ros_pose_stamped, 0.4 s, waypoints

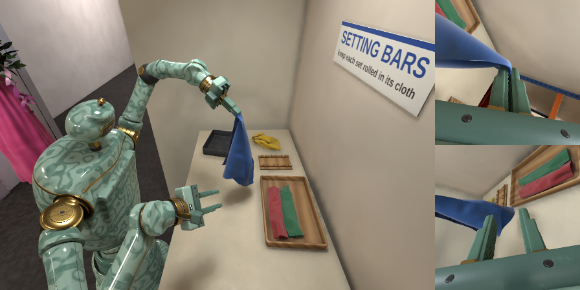R 559 -174 284, 69 62 -38, 20 -67 -72, 30. L 626 70 450, 69 -49 -53, 33 -44 83, 2. Base. Camera 614 -609 786, -7 82 -57, 100 5 -5
right_pose: {position: {x: 0.5586, y: -0.1744, z: 0.2841}, orientation: {x: -0.827, y: 0.065, z: -0.387, w: 0.402}}
right_gripper: {position: 0.0302}
left_pose: {position: {x: 0.6258, y: 0.0701, z: 0.4500}, orientation: {x: 0.809, y: 0.334, z: 0.257, w: 0.410}}
left_gripper: {position: 0.0019}
base: {forward: 0.0000, left: 0.0000, turn_left: 0.000}

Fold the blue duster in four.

right_pose: {position: {x: 0.5600, y: -0.1632, z: 0.2746}, orientation: {x: -0.830, y: 0.101, z: -0.301, w: 0.458}}
left_pose: {position: {x: 0.6185, y: 0.0710, z: 0.4508}, orientation: {x: 0.826, y: 0.290, z: 0.234, w: 0.424}}
left_gripper: {position: 0.0021}
base: {forward: -0.0002, left: 0.0000, turn_left: 0.000}
